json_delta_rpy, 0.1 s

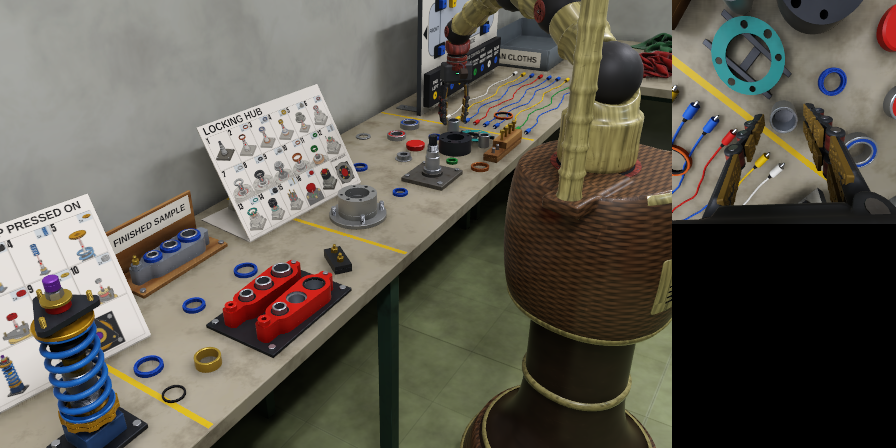R 750 -375 51, 0 2 -100, 51 86 2, 55. Base. Camera -621 1229 799, 69 -54 -48, -64 -77 -5

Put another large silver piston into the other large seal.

{"arm": {"grip": 0.24}}
